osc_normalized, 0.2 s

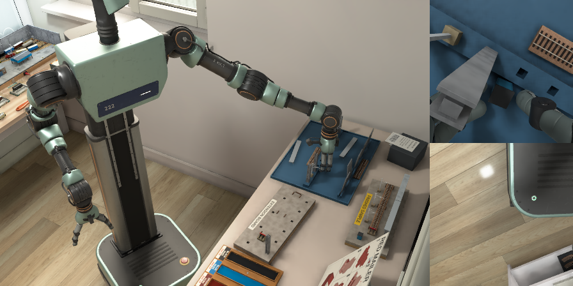R 99 -240 670, 0 0 -100, -1 100 0, 126, tips 0 -75 146, 12 74 147, -12 74 147. L 468 629 816, 2 -4 -100, -78 63 -4, 26, tips 0 22 145, 12 -21 147, -12 -21 146. Base. Camera 1419 -509 2139, -64 42 -64, 57 82 -4

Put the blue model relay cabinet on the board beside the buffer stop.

[0.000, 0.000, 0.000, 0.000, 0.000, 0.000, -1.00, 0.000, 0.000, 0.000, 0.000, 0.000, 0.000, 0.000, 0.000, 0.000, 0.000, 0.000, 0.000, 0.000, 0.000, 0.000, 0.67, 0.000, -0.030, 0.003, 0.000, 0.033, -0.010, 0.000, 0.000, 0.000, 0.000, 0.000, 0.000]
